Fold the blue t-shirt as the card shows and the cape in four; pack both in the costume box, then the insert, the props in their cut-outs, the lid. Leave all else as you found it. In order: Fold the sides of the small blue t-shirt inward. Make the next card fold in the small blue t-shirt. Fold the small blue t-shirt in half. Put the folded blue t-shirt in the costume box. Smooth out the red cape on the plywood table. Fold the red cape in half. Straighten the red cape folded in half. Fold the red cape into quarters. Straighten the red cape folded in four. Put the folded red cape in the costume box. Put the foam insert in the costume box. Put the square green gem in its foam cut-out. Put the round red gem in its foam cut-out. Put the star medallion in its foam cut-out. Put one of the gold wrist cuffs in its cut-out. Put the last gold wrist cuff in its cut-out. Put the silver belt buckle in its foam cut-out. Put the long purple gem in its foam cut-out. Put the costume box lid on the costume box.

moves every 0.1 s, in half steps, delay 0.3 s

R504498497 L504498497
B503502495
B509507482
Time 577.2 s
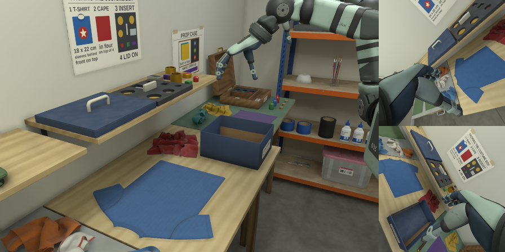C523 R586540547499600500402499518081t513490603i518589604m503590605r489590602e643513496 L534553454500600499598500483081t513510603i518411604m503411605r489410602e612521403

B518513465
B526519450
B532523440
L495502495 B535524435
B534523435
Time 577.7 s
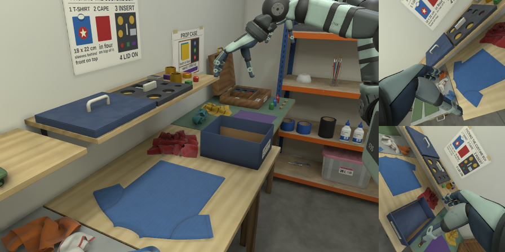C523 R591540550499600500404499527081t513490603i518589604m503590605r489590602e642513494 L531553462500600499596500473081t513510603i518411604m503411605r489410602e602521404

B530521442
B524517453
R509498496 B516512469
B507505486
hold
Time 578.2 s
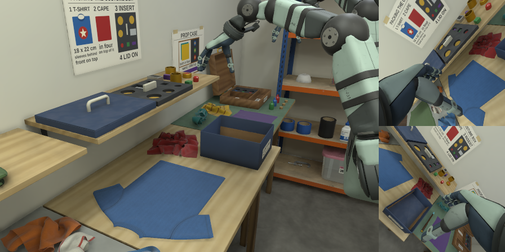C523 R600540556500600500412500548081t513490603i518589604m503590605r489590602e640513490 L522553484500600499588499452081t513510603i518411604m503411605r489410602e581521411

hold
L502500498
hold
hold
hold
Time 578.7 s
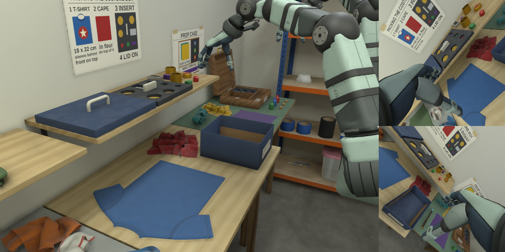C523 R603540556499600500413499550081t513490603i518589604m503590605r489590602e640513489 L523553486500600499587500450081t513510603i518411604m503411605r489410602e578521412

hold
hold
hold
R499502496t500501500i500499500m500499500r500499500 L501502496t500499500i500501500m500501500r500502500
R495506495t500504501i500496501m500495500r500495500 L499506494t500496501i500504501m500505500r500505500
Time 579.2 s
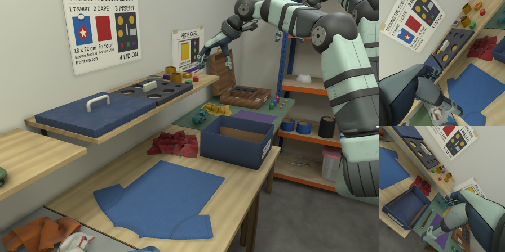C523 R602540556499600500413500550081t513490603i518589604m503590605r489590602e639513489 L522553486500600499587500450081t513510603i518411604m503411605r489410602e578521412

R490510492t500508501i500492501m500492500r500492500 L498512490t500492501i500508501m500508500r500508500
R489516488t500510501i500490501m500490500r500490500 L498516488t500490501i500510501m500510500r500510500
R487524486t500511500i500489500m500489500r500490500e481496475 L499522486t500489500i500511500m500511500r500510500
R483530485t500511500i500490500m500489500r500489500e482496471 L501528484t500489500i500510500m500511500r500511500
R478538482t500511500i500490500m500489500r500489500e476498470 L498534480t500489500i500510500m500511500r500511500
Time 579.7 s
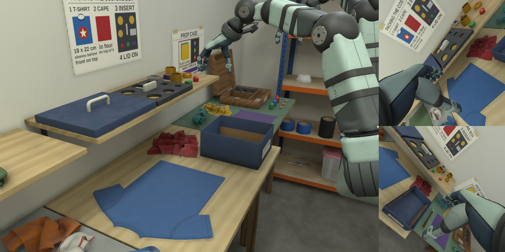C523 R601543555499600500413500550072t513497605i518581606m503582605r490582602e636513487 L521556485500600499587500450071t513503605i518419606m503418605r490418602e577521410

R474546481t500511500i500490500m500489500r500489500 L498540478t500489500i500510500m500511500r500511500
R469554478t500511500i500490500m500489500r500489500 L495548476t500493500m500508500
R465560477i500497499m500498499r500495500 L495554475t500492499m500502499r500505500
R462564475t500498500i500499500m500499500r500499500 L494558473t500501500m500501500r500501500
R462568473t500499500i500498500m500498500r500498500 L496560470t500499500i500504500m500504500r500503500
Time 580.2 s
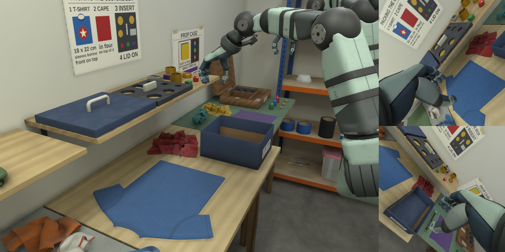C523 R594555551499600500413500550039t513514605i518565606m503565605r490565602e628513478 L521566481500600499587500450040t513487605i518435606m503435605r490434602e574518404

R460570471t500501499i500499500m500500501r500498500 L496564470i500502500m500500501r500503500
R460570471t501515497i500493499m500497499 L496564470t501486497i500508498m500503499
R460570473t500501500i500499500m500499500 L496564470t500499500i500501500m500501500
R460572473500498500500t500502500i500498500m500498500 L496564470t500499500i500501500m500501500
R460572473t499495501i500501500e482510489 L494564471t500492499i500505500m500504500
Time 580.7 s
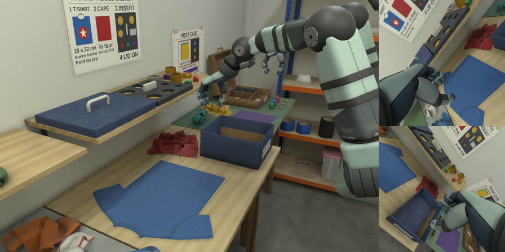C523 R583573545499600500413500550031t513519604i518561605m503563605r490561602e614517471 L519583473500600499587500450032t513482604i518439605m504437605r490439602e567518397

R460572473i500501500e501500494 L494562471t500501500i500499500m500501500
R462568473e504498501 L496562470
R462570473e491504506 L498564470
R460570473e481510508 L496564470t500503501
R458572474e485510517 L494564471500498500500
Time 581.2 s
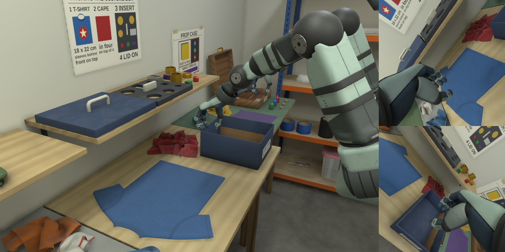C523 R572592539500600500413500549030t512518604i518560605m503561605r490561602e609520468 L517599467500600499587500450024t513477604i518442605m504440605r490439602e562520395

R458572474e493506528 L494564471
R460570473e493506536 L496564472
R462570473e483514536 L496564472
R462570473e475522536 L496562472
R460570473e463530530 L496564470
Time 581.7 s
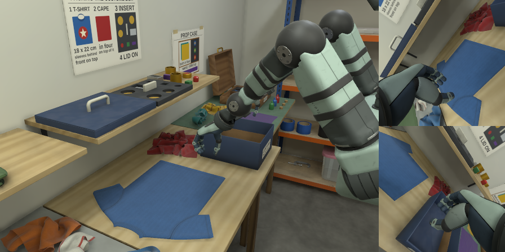C523 R559614531500600500413500549030t512518604i518561605m503561605r490561602e607521474 L515619458500600499587500451030t513482605i518439605m504439605r490439602e553525395

R458570474e462534532 L496564470
R460572473e459540529 L494564471
R460570473e459544531 L494564471
R460570473e456550523 L496562472
R462570475e454556513 L496562472
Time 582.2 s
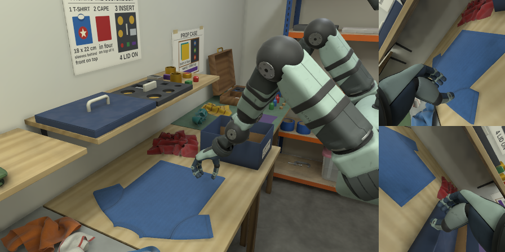C523 R549631525500600500413500549030t512518604i518561605m503561605r490561602e600527481 L514635451500600499587500451030t513482605i518439605m504439605r490439602e546531397

R464566475e461554520 L496560472
R465560477e466552521 L497556474
R469554480 L498548478
R474550481 L498542480
R478540484500498500500e480542512 L498536482
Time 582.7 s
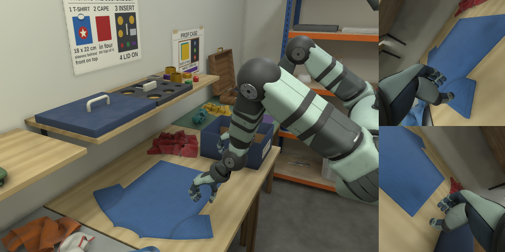C523 R537652518500600500413500549030t512518604i518561605m503561605r490561602e587543488 L512654444500600500587500451030t513482605i518439605m504439605r490439602e535544399

R483534487e488536523 L499530486
R486526491e489532516 L500524490
R490520492 L500518492
R494514493 L501512494
R497508495 L501508496
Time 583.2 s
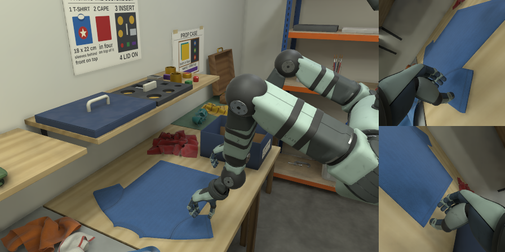C523 R530663514500600500413500548030t512518604i518561605m503561605r490561602e582553490 L511664439500600500587500451030t513482605i518439605m504439605r490439602e531551399

hold
hold
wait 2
L504498499
R504498499 L504496499
L504496499
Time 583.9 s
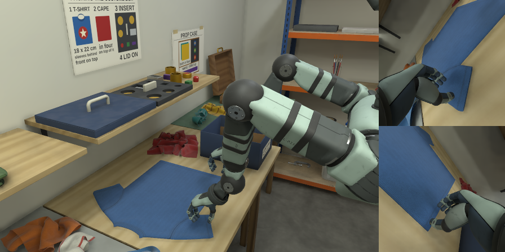C523 R529666514500600500412500548030t512518604i518561605m503561605r490561602e581555490 L511666439500600500587500451030t513482605i518439605m504439605r490439602e530553399

hold
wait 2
R502502500 L502504500
R502508500 L502508500
R504514501 L502514500
R504518501 L500518500502498502500
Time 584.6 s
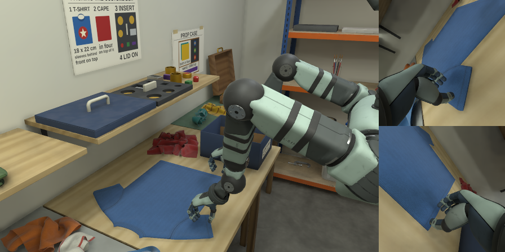C523 R529665514500600500412500548030t512518604i518561605m503561605r490561602e581555490 L511665439500600500587500451030t513482605i518439605m504439605r490439602e530553399

R504520501 L500520502
R504520501 L502520502
R504516501 L502516500
R502510502 L502510500
R502504500
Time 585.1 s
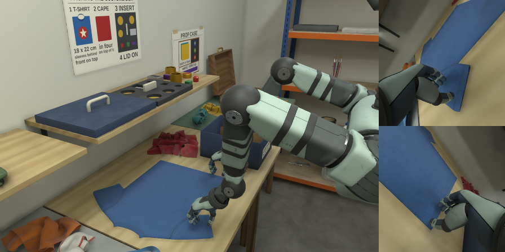C523 R530670514500600500412500548030t512518604i518561605m503561605r490561602e580559491 L511670439500600501588501452030t513482605i518439605m504439605r490439602e528558401

L502500500
hold
hold
R502500500 L502500500
R502502500 L502502500
R502504500 L502504500
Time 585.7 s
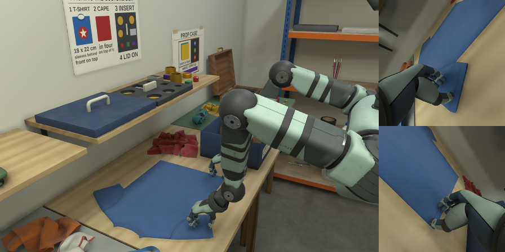C523 R530672514500600500413500548030t512518604i518561605m503561605r490561602e579561492 L511672439500600501588501452030t513482605i518439605m504439605r490439602e528559401

R502504500 L502504500
R502506500 L502504500
R502506500 L502504500
R502506500 L502504500
R502504500 L502504498
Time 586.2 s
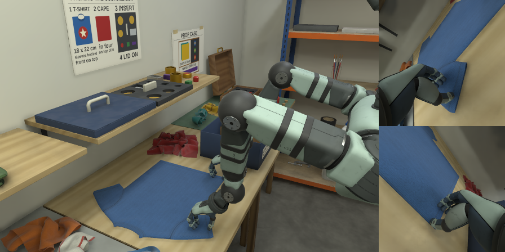C523 R530674514500600500412500548030t512518604i518561605m503561605r490561602e579562492 L511674439500600501588501452030t513482605i518439605m504439605r490439602e528561401

R504504499 L502506498
R504506499498502500500 L502506500
L502504500
L502506500
hold
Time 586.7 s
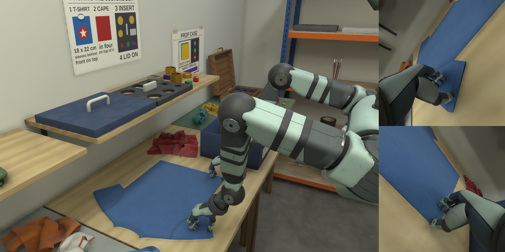C523 R530675514500600500413499549030t512518604i518560605m503560605r490561602e579563492 L511675439500600501588501452030t513482605i518439605m504439605r490439602e527562402

R504506497i500500501 L502504500
hold
Ri500501501
R504508499m500501501
Li500500501
hold
Rt500501500i500499500m500499500r500498500 Lt500498500i500501500m500501500r500502500
Rt501504500i500497499r500496500 Lt500495499i500504499r500504500
R504506497t501513497i500491498m500496499r500493500 Lt501484496i500509498m500504499r500506500
Rt502521494i500487497m500494499 Lt502476492i500514496m500506498
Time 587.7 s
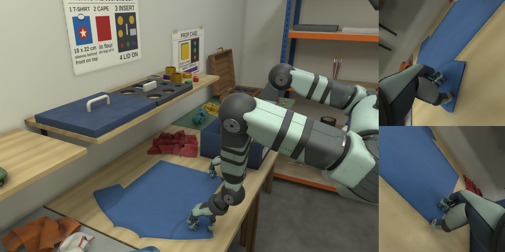C523 R530675514499600500413499549029t512518604i518559606m503560605r490561602e579563492 L511675439500600501588501452030t513482605i518440606m504439605r490439602e527562402

R505506497t502524492i499485496m500493498r500495500 Lt503475491i500514496m500507498r500503500
Rt502519492i499487496m500493498r500496500 Lt502482493i499511497m500507499r500503500
Rt501509497i500492498m500495500r500496500 L504502497t501491497r500504500
R506504499t501504499i500494499m500498501r500496500 Lt501495499i499507499r500504500
Rt500500501i500496499r500496500 Lt500499500i500505499m500501501r500504500
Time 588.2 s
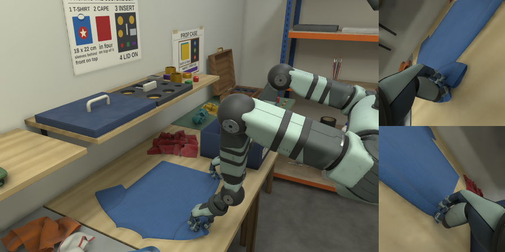C523 R530675514499600500413499549001t514536600i517549603m503552603r490553602e579563492 L511676439500600501588501452000t514461599i518450603m504447603r490446602e527562402

Rt499499501i500496500m500500501r500496500 L502504498t500502501i500504499m500500501r500504500
R504508499t499498502i500497500 L502506498t500503502i500503500
Rt499497501i500499500m500501501r500500499 Lt500504502i500501500m500499501r500501500
R505506497t499494502i500503501m500501501r500504500 L504504497498500498500t499508503i501495501r500497500
Rt499494502i500504501 Lt500504502i500498501r500499500
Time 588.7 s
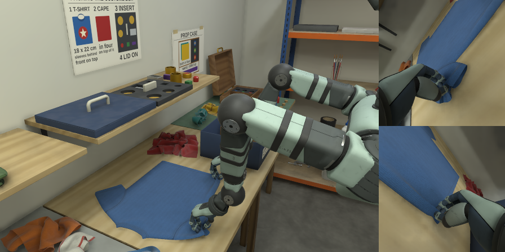C523 R529675514499600500413499549002t513534602i518547604m503549604r490547602e579563492 L511676439499600501588501452001t513464601i517451604m504450603r490452602e527562402

Rt499494502i500504501m500502501 L502506498t500496499i500503499m500500501r500502500
Rt500495502i500504501m500502502 Lt501488495i500507498m500502499
Rt500499501i500502501m500500501r500498500 L502506498t502485494i500509497m500504499
Rt501504499i500499500r500497500 Lt503480490i499512495m500505498
Rt502516494i500492497m500497498r500495500 L504504499t503480489i499513495m500505498
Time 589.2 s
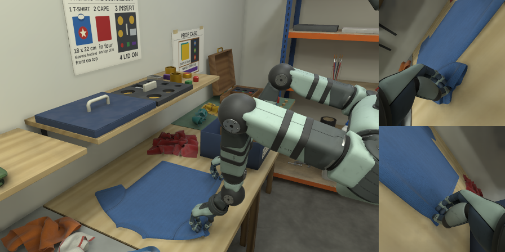C523 R530675514499600500413499549008t512529604i517549605m504550604r490551602e579563492 L511675439499600501588501452002t513465602i517452604m504450604r490452602e527562402

Rt503526488i499486494m500493497 Lt503480489r500501500
Rt503524488i499486494m500493497 Lt503480489i500514494
Rt503523488 Lt503479488i500515494m500504498
Lm500505498r500501500
Rt504524488i501485494m501494498r500499500 Lt503479489
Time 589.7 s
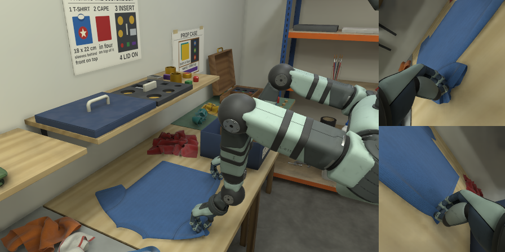C523 R530675514499600500413500549000t513535603i516547604m503547604r490546602e579563492 L511676439500600501588501452000t513462602i517452604m503453603r490454602e527562402

Lr500501500
Rt503524487r500498500 Li498515494r500501500
Rt503523487m500493497
Rt503523487 Lt503479488r500501500
Li499516493m501505498
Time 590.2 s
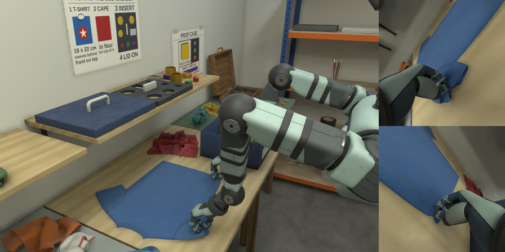C523 R530675514499600500413500549000t513537602i522545604m504547604r490544603e579563492 L511675439499600501588501452000t513462602i518452604m503454603r490455602e527562402

R504504499
R506502499r500499500 L504502499t503478488r500501500
R506496499500498500500 L505496497i494512495
R507490496 L505488497
R509484494m500492497 L507482494m500506498
R513484491500500498500 L513484493i495514494r500501500
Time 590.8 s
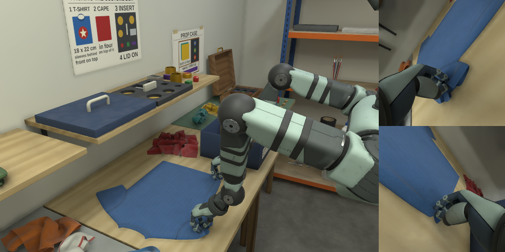C523 R530675514500600500413500549000t513538602i523544604m504547604r490543603e579563492 L511675439500600500588500452000t514460602i524455604m504454603r490456602e528562402

R516490491 L516490491i495515493
R518496490t504522488i494488495 L518496490t503479488
R522498489 L520498490m501507497
R524496489i495487494 L526498487498502498500r500501500
R528496486t506523488i498485493r500499500 L530496486
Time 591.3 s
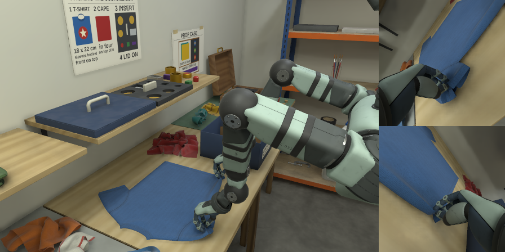C523 R533672512501600500413501548000t512538602i522544604m503547605r490543602e580559491 L513672437500600500588500452000t513460602i522454605m503454604r490457602e528559401

R531498483i500484493m502491496 L531496483500500500500
R535498483 L533498483
R537498480t507523487m501490495 L537498480
R539498480m500489495r500499500 L539498480
R541498480e506494507 L540498478
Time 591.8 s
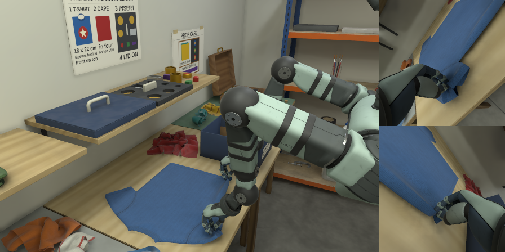C523 R540672509500600500413501548000t510539602i520544604m503548605r490542603e580557490 L520672433500600500587500451000t513460602i521454605m504454604r490458602e529558402

R540498478e508496519 L542500477
R537500480e505498513 L539500480
R531500483e500500502 L531500483
R524500489 L522500487
R515498493 L515498493
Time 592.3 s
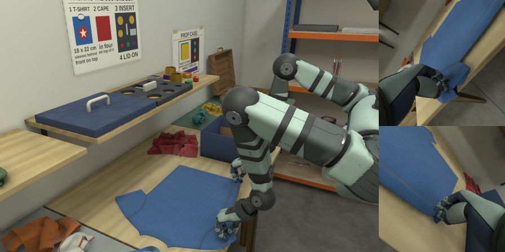C523 R551671503500600500412500548000t510539602i520544605m503548606r490541602e582554491 L532672427501600500587499451000t513460602i521454605m504454604r490458602e530560407

L509498496
hold
hold
L502500500
hold
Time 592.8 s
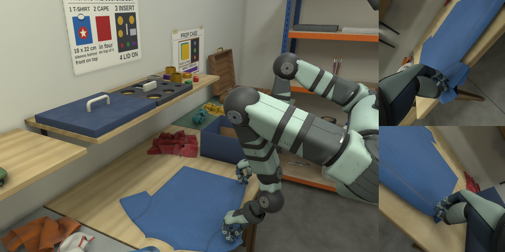C523 R554672501501600500412501548000t510539602i520544605m503548606r490541602e582554491 L535672425500600500587499451000t513460602i521454605m504454604r490458602e532561410

L502498500
R502498500 L502494500
R502496500500500498500 L502490502500500498500
R502494500499500496500 L502486502497500496500
R500492500497500495500 L498482502497500495500
R500492500497500495500 L496480503497500495500
R498490500496500493500 L493476506496500493500
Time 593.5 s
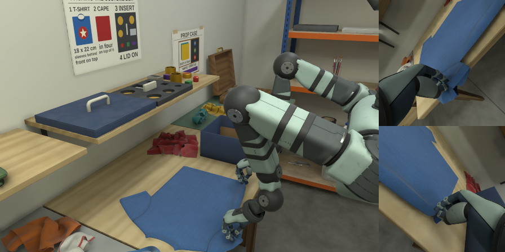C523 R554671501502600499412502548000t510539602i520544605m503548606r490541602e582553491 L535670426502600499587498451000t513460602i521454605m504454604r490458602e532558408

R498490502494500491500 L491472508496500491500
R496490503494500491500 L486470511494500491500
R497490505496500489500 L482470514494500489500
R495490505494500489500 L479470517493500487500
R493490506494500489500 L475472517493500487500
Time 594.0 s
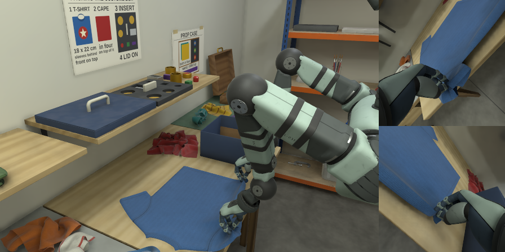C523 R553669501510599495413511548000t510539602i520544605m503548606r490541602e584550492 L532664427509599495587489452000t513460602i521454605m504454604r490458602e533549400

R489490506493500487500 L467472519493500487500
R487492509493500485500 L460472522493500487500
R486492509493500485500 L453474528493500487500
R486492509491500486500 L449476531491500486500
R484494511491500487500 L447482531491500486500
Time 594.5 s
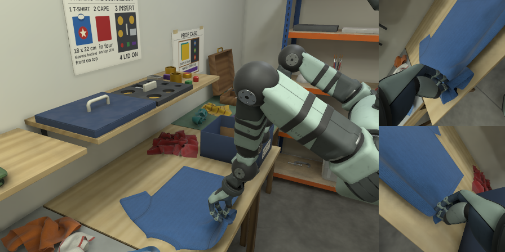C523 R551666503521597489415524547000t510539602i520544605m503548606r490541602e586548493 L524656432522597488585476453000t513460602i521454605m504454604r490458602e534542392

R484496511493500487500 L449490531491500487500
R484500509493500485500 L449500529493500487500
R486502509493500485500 L451506528493500485500
R484502509491500487500 L451514528493500485500
R484504509491500487500 L451520530491500487500
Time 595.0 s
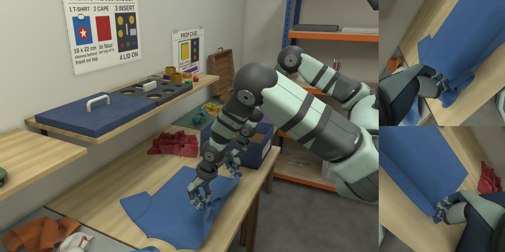C523 R547665505533593482419537545000t510539602i520544605m503548606r490541602e586549495 L511652440533593481581462455000t513459602i521453605m504454604r490458602e534543394

R486506511493500485500 L453524530491500487500i496516493
R487506509493500485500 L456526525493500487500
R487506507493500487500 L461526520494500489500
R489506506494500489500 L467526517494500491500i502518492
R493506506494500491500 L472526514494500491500
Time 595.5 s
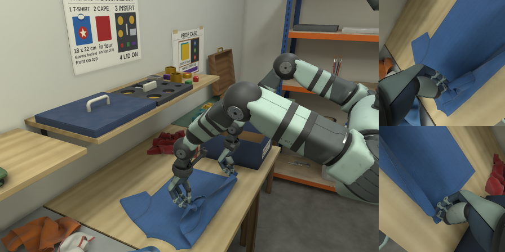C523 R542667508546585475426553541000t510539602i520544605m503548606r490541602e583557497 L496658449547585474574447459000t510459601i515452605m503453604r490458602e531560407

R495506505494500491500 L476524513494500491500
R493508506496500493500 L480524510496500493500
R495508503496500493500 L483522507497500495500
R496506501497500495500 L489520504497500495500
R498506502497500495500 L495516503497500495500
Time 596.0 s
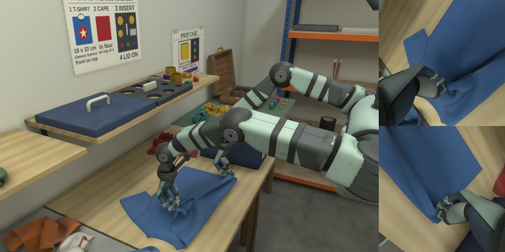C523 R540669510554579470431562538000t510539602i520544605m503548606r490541602e581564498 L489665453554578470568438462000t510459601i515451606m503453605r490458602e531579416

R500506502 L496512503
R500504500499500496500 L500510500500500498500
L504506497
R502500500 L505502495e493528485
L507498494500500500500e491514486
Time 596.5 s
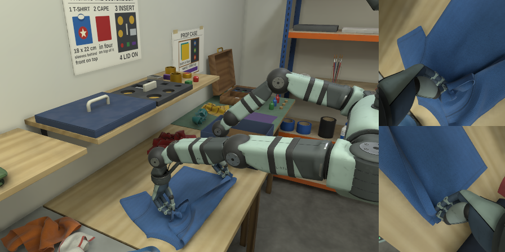C523 R539671511558575468435566537000t510539602i520544605m503548606r490541602e580569499 L486670455558575468566434463000t510459601i515452605m503453605r490458602e534598419

Le492506491
hold
L505496495500498500500
hold
R502498498
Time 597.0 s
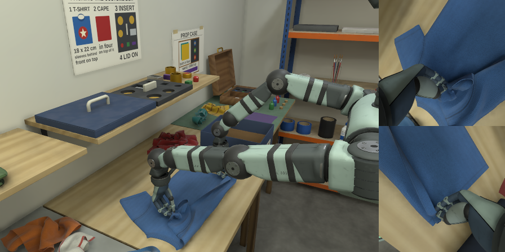C523 R539671511558575468435566537000t510539602i520544605m503548606r490541602e579569499 L486671455558575467565433464000t510459601i515452606m503452605r490458602e534601416

hold
hold
hold
hold
hold
hold
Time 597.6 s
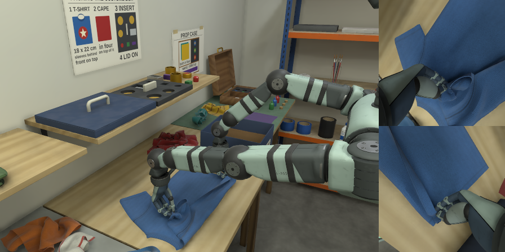C523 R538671511558575468435566537000t510539602i520544605m503548606r490541602e579569499 L486671455558575468565433464000t510459601i515452606m503452605r490458602e534602416

R502500498498498500500 L511498492e495466507
R504500497 L518498488
L522496487500502500500
R504500499 L520498488
L513500491
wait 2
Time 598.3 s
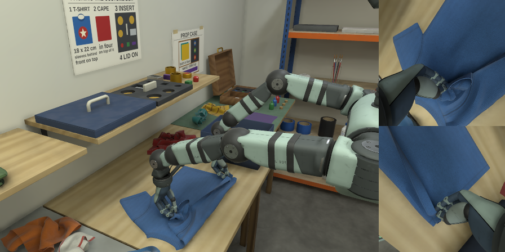C523 R539671511558575468435567536000t510539602i520544605m503548606r490541602e579569499 L488671453558574467565433463000t510459601i515452606m503452605r490458602e532588418

hold
R504498499498500500500
hold
Li501518492
hold
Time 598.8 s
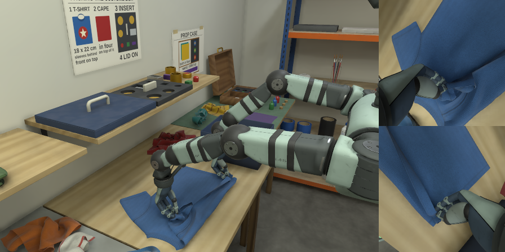C523 R539671511558574468435567535000t510539602i520544605m503548606r490541602e579570499 L489671453558574467565433463000t510459601i515452605m503452606r490458602e532588418

Rt506517491i497490495m501493496r500503500 Lt505485492i500514494m500507496r500498500
Rt504501499i498500499m501500499r500506500 Lt502502500i498502498m500499498r500491500
Rt503486502i499511501m501507500r500514500 Lt501516503i499492500m500493500r500488500
Rt504482503i499512501m501508500r500511500 Lt501520503i499490500m500492500r500491500
Rt504482502i499512500m500508500r500507499 Lt501520503i499490501m500493501r500492500
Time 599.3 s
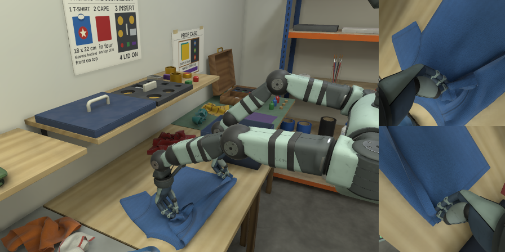C523 R539671511558574467435567535000t509539602i518545605m503549605r490543602e580570499 L489671453558574467565433464000t511459601i518453605m503451605r490455602e532588418

Rt501492501i499505500m500503500r500505500 Lt500509501i499496500m500497500
Rt500498500i500501500 Lt500502500
hold
hold
hold
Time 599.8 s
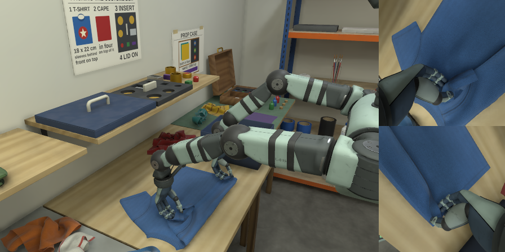C523 R539671511558574467435567535023t513521605i517557605m503557605r489556602e579570499 L489671453558574467565433464023t513479604i517443605m503443605r490443602e532588418

hold
hold
L507498494
hold
hold
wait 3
